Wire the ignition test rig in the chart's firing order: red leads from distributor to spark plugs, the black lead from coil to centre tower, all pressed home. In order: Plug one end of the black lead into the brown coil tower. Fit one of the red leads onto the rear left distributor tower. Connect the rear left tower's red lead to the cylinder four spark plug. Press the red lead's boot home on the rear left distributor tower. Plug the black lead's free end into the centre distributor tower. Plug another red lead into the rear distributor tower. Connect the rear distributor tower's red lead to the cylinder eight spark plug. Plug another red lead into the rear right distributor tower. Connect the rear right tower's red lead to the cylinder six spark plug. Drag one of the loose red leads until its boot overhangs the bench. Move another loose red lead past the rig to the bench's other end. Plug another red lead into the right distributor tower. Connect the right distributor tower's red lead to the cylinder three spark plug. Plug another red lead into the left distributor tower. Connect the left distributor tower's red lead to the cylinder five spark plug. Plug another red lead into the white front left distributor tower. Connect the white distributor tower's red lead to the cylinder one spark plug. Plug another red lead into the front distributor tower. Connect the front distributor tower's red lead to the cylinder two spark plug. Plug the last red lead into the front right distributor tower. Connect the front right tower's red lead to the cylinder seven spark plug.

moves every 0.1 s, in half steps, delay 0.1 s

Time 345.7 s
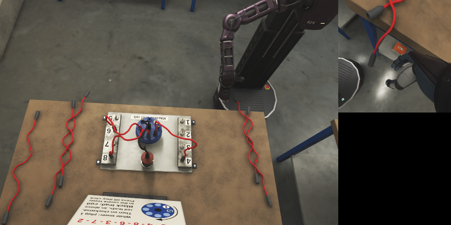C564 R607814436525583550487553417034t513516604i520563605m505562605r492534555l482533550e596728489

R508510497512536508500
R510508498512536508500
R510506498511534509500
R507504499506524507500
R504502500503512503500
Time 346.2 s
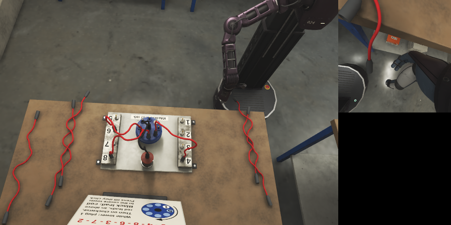C564 R609816435534581549459559430034t513516604i520563605m505562605r492534555l482533550e598730487

R502502501
R502502501
R502502501500500500500
hold
hold
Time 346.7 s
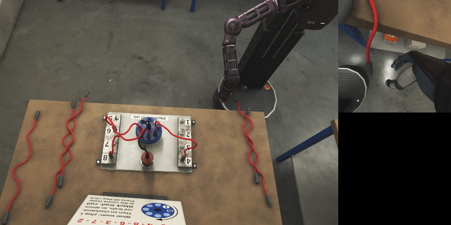C564 R609817435535580548457559432034t513516604i520563605m505562605r492534555l482533550e598731487

hold
R531506494511500505500
R559516485521498507500
R569522483525498509500
R556524488520498509500
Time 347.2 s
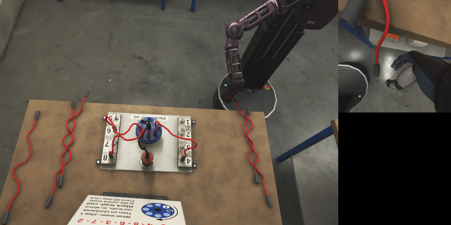C564 R616819434532577555455564437034t513516604i520563605m505562605r492534555l482533550e601734483

R543520493511500505500
R533516495504500502500
R521508498
R512504499
R504502500
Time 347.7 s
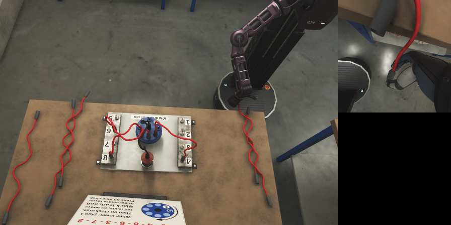C564 R624823432530574561453567442034t513516604i520563605m505562605r492534555l482533550e608740477

R502502501
hold
hold
Rt500504500i498494500m498494500
Rt501516501i499492501m497492502
Rt501516501i499492501m498492502
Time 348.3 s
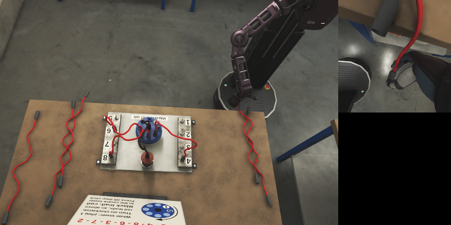C564 R625823432530574561454567442025t513521604i518558606m504558606r492534555l482533550e609740476

Rt501512500i500492500m500491500
Ri499492500m500490499
Rt500507498i499492499m501488497
Rt500511497i499492500m501488497
Rt500517494i499490498m501487495
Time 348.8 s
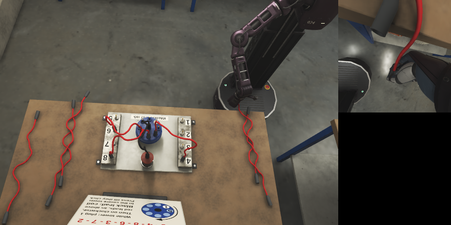C564 R625823432530574561454567442011t514527606i518552607m503550607r492534555l482533550e609740476

Rt499522492m501485493
Rt499525490m501485492
Rt499530488i500493498
hold
hold
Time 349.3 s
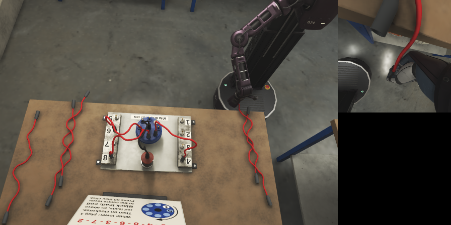C564 R625823432530574561454567442010t513526606i518549607m505549607r492534555l482533550e609740476

R501476503491500500500
R501450503480500500500
R500424504472500498500
R502414505467500496500
R501408503464498497500
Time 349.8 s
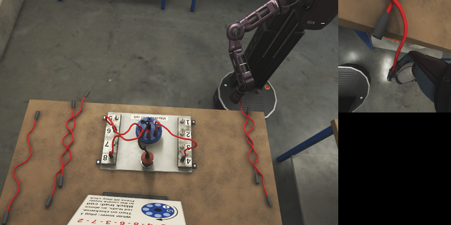C564 R624811432530583547454556431009t512527606i518547607m506550608r492534555l482533550e599731485

R503408499464498497500e452424544
R501406492464500497500
R501406487464500497500
R502410486464498497500
R503412484464498497500
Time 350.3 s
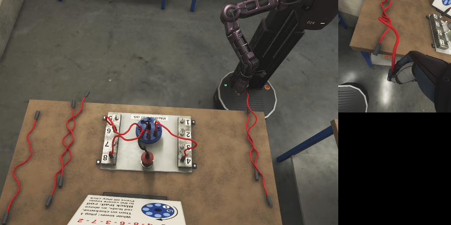C564 R624788429531593519456532416009t512527606i518548607m506550608r492534555l482533550e589713495

R502410481464500497500
R501416483466500498500
R503444488477498498500
hold
R501496498498500499500
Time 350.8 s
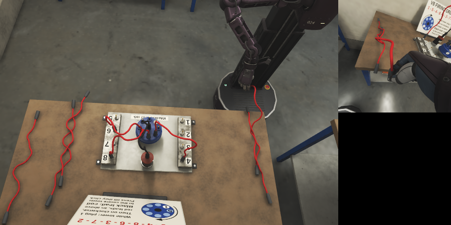C564 R625772425533594498457514411010t512527606i518550607m506550608r492534555l482533550e587701499

hold
hold
hold
hold
hold
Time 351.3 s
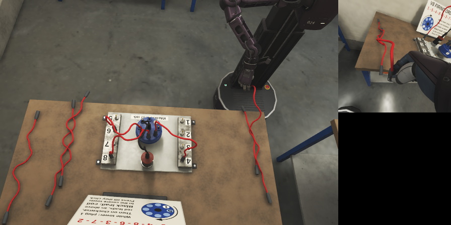C564 R624772425533594498457514411010t511527606i518550607m506550608r492534555l482533550e587701500

R502500501 B500501500
R498500504 B501502500
R497500507 B503503500
R494498508 B505505500
R491500511 B506506499
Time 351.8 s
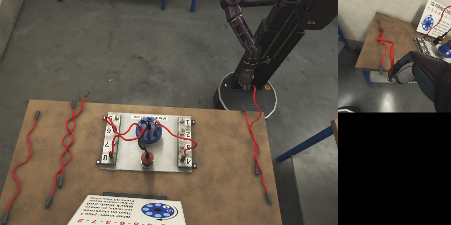C564 R625772426533594498457514411010t511527606i518550607m506550608r492534555l482533550e587700499

R488500512 B507507499
R485498518 B508509499
R481498518 B509510499
R483498519 B510510499
R480500520 B510511500
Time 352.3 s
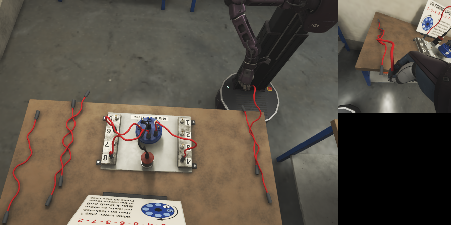C564 R625772425533594498456514411010t511527606i518550607m506550608r492534555l482533550e591694498

R477500522 B511512500
R479498523 B511512499
R479498523 B511512499
R479500521 B511512499
R479500523500498500500 B511511499
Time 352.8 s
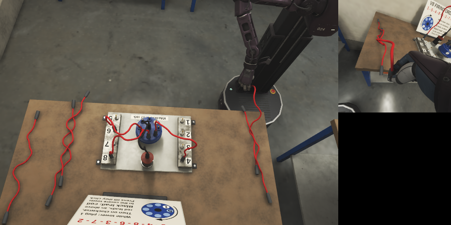C564 R625772425533594498456514411010t511527606i518550607m506550608r492534555l482533550e599685494

R480498520 B510511499
R480498520 B509510499
R485498519 B509509499
R486498516 B508508499
R488500512 B507507500
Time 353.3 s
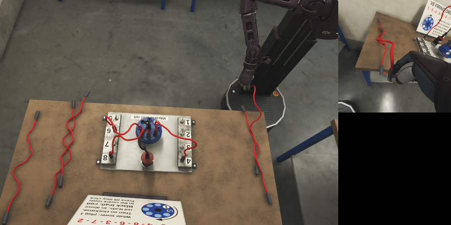C564 R625772425533594498457514411010t511527606i518550607m506550608r492534555l482533550e605681492

R491500511 B505506500
R494498508 B504504500
R498498505
hold
R500500500
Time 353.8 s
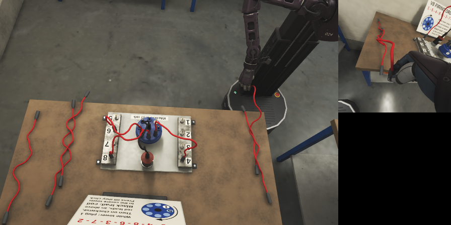C564 R625772425533594499457514411010t511527606i518550607m506550608r492534555l482533550e607679491

hold
hold
hold
R503466475499506502500
R503434451499512502500
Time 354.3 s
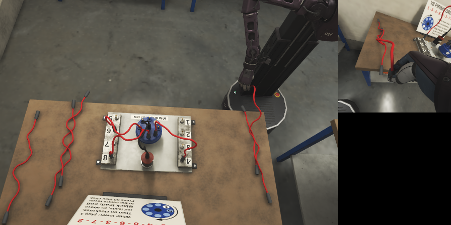C564 R624772425533594498456514411010t511527606i518550607m506550608r492534555l482533550e607679491

R502414437501516503500
R505414436501516503500
R503414435498516504500
R502412437498518504500e513464477
R500408443498518504500e517458477
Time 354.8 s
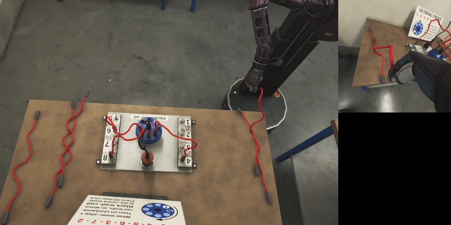C564 R624752410530595494444513418010t511527606i518550607m506550608r492534555l482533550e609670486

R499412449498516504500
R501442468497510501500
R501476487
R501496498
hold
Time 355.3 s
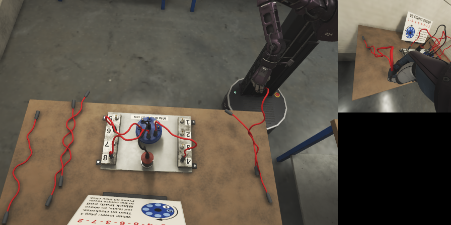C564 R624737401528595491437511423010t511527606i518550607m506550608r492534555l482533550e612663482

hold
hold
hold
hold
hold
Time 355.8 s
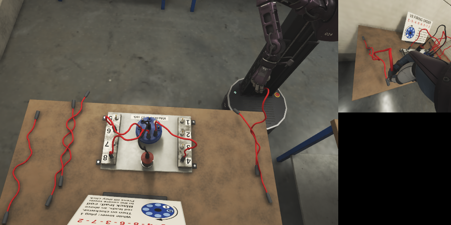C564 R624738401528595491437511423010t511527606i518550607m506550608r492534555l482533550e612663482

hold
hold
hold
hold
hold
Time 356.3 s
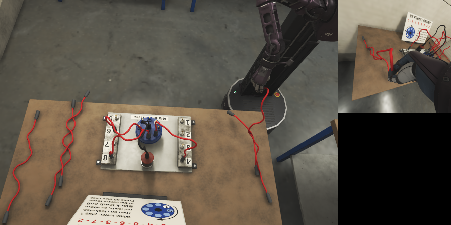C564 R624738401528595491437511423010t511527606i518550607m506550608r492534555l482533550e612663482

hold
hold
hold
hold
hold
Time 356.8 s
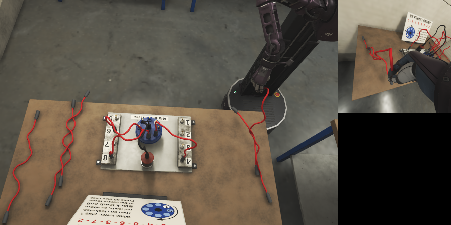C564 R624738401528595491437511423010t511527606i518550607m506550608r492534555l482533550e612663482

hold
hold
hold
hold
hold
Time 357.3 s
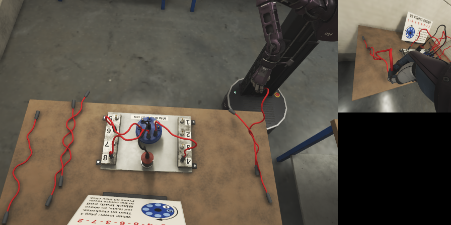C564 R624738401528595491437511423010t511527606i518550607m506550608r492534555l482533550e612663482

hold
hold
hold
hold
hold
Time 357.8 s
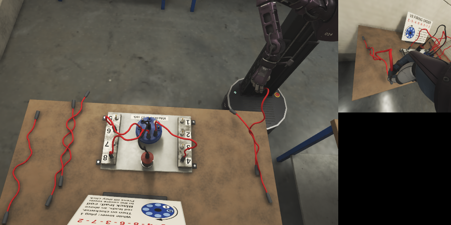C564 R624738401528595491437511423010t511527606i518550607m506550608r492534555l482533550e612663482

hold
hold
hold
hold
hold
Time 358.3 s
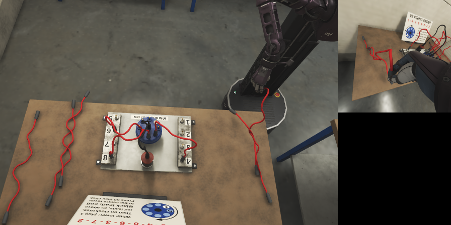C564 R624738401528595491437511423010t511527606i518550607m506550608r492534555l482533550e612663482

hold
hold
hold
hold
R498476490
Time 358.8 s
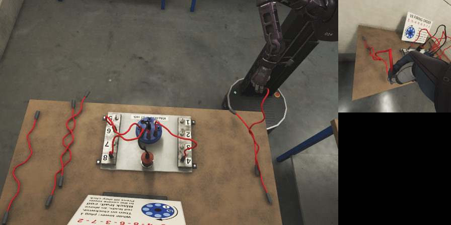C564 R624738401528595491437511423010t511527606i518550607m506550608r492534555l482533550e612663482

R491454481499502502500
R487440475
R489442475497502501500
R487440475
R487440475
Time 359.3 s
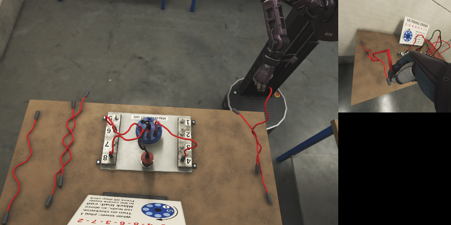C564 R621725395528596489436510424010t511527606i518550608m506550608r492534555l482533550e615658481

R487442475497502501500
R489442475496502500500
R488442477
R487440476
R489440475497502501500
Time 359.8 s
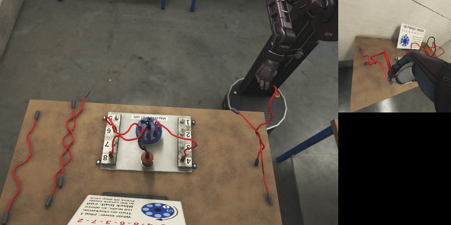C564 R618712390528595488435509424010t511527606i518550608m506550608r492534555l482533550e616656480

R491442476
R494458484
R497478492
hold
R500500500
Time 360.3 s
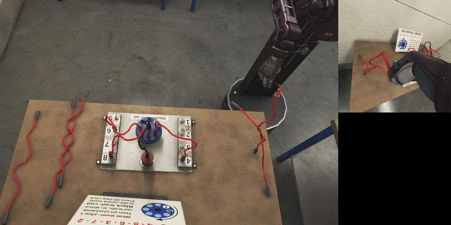C564 R615702385527595487434508425010t511527606i518550608m506550608r492534555l482533550e618653477

hold
hold
hold
hold
hold
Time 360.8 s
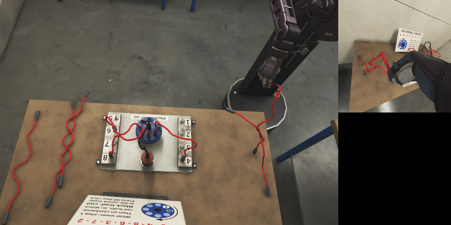C564 R615703385527595487434508425010t511527606i518550608m506550607r492534555l482533550e618653477

hold
hold
hold
hold
hold
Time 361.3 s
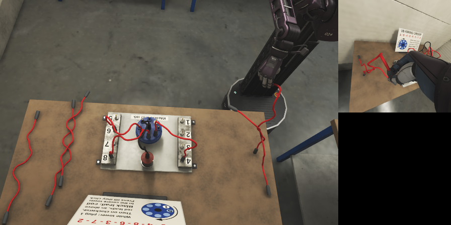C564 R615703385527595487434508425010t511527606i518550608m506550607r492534555l482533550e618653477

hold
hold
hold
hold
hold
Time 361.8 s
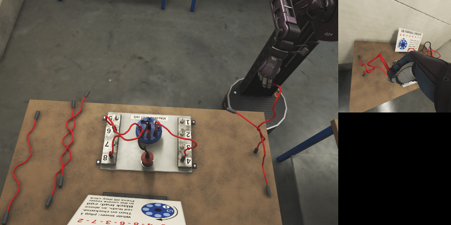C564 R615703385527595487434508425010t511527606i518550608m506550607r492534555l482533550e618653477

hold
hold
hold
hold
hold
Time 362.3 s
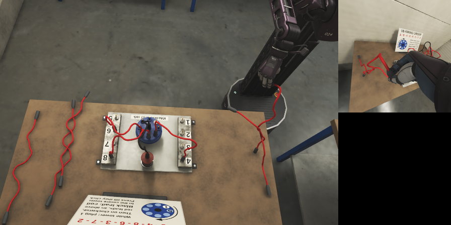C564 R615703385527595487434508425010t510527606i518550608m506550607r492534555l482533550e618653477

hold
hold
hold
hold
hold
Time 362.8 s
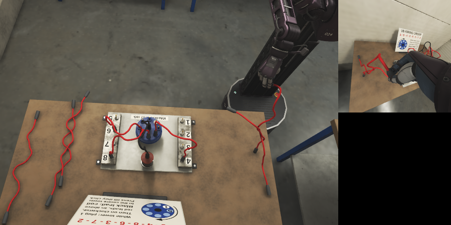C564 R615703385527595487434508425010t510527606i518550608m506550607r492534555l482533550e618653477

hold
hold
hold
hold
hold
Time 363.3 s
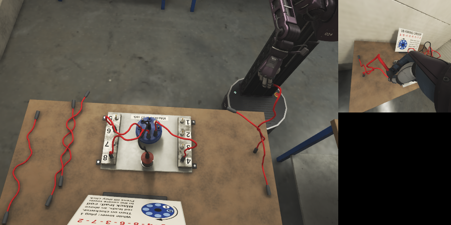C564 R615703385527595487434508425010t510528606i518551608m506550607r492534555l482533550e618653477

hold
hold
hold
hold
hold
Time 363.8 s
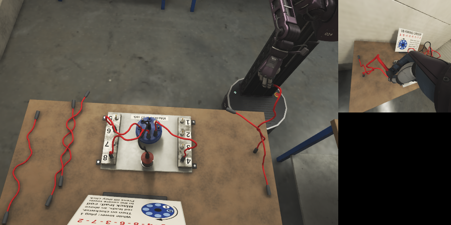C564 R615703385527595487434508425010t510528606i518551608m506550607r492534555l482533550e618653477

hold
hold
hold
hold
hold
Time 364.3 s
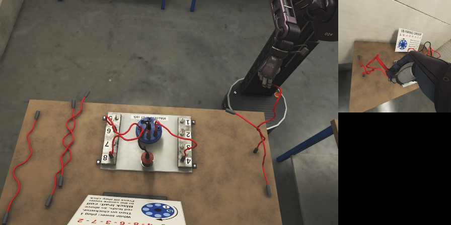C564 R615702386527595487434508425010t510528606i518551608m506550607r492534555l482533550e618653477

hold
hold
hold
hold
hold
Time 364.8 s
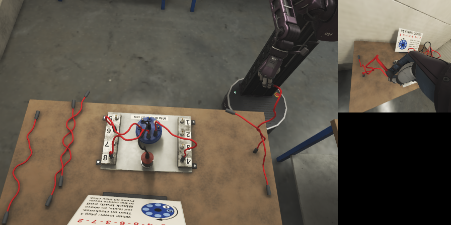C564 R615702385527595487434508425010t509528606i518551608m506550607r492534555l482533550e618653477

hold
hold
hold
Rt499496501
hold
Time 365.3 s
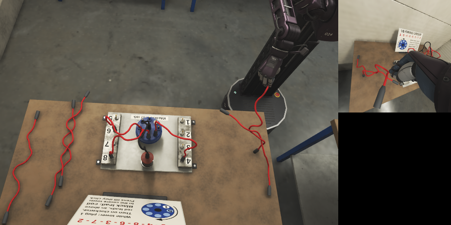C564 R615702385527595486434508425000t511539603i518545606m505544605r492534555l482533550e618653477

hold
hold
hold
hold
hold
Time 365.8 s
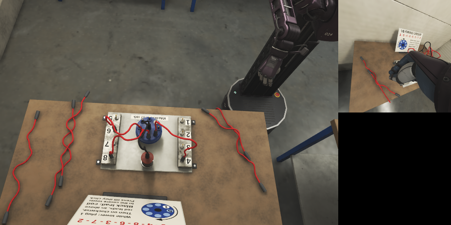C564 R615702385527595486434508425000t510532604i517541605m505539603r492534555l482533550e618654477

hold
hold
hold
hold
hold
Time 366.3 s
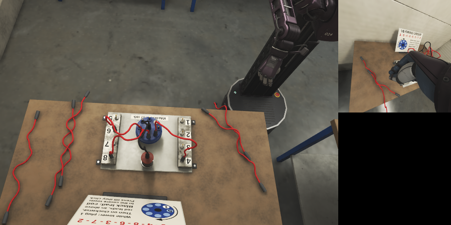C564 R615702385527595486434508425000t510532604i517541605m505539603r492534555l482533550e618654477

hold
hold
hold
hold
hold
